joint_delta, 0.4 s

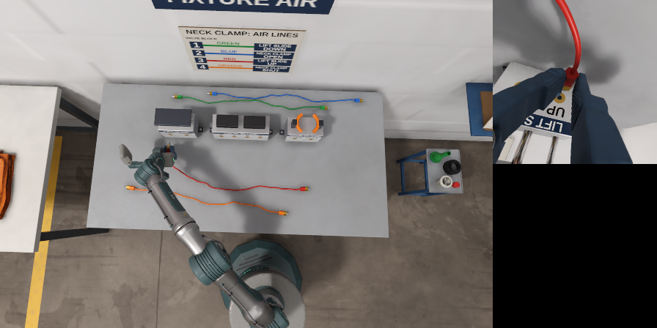R joints -19 46 59 -24 51 49, 810 178 61, 49 -18 -85, 33 95 -1, 14. Torso joints 17. Base. Camera 440 -49 1310, 16 -6 -99, -33 -94 0

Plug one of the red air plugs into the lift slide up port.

R504512482501502496486
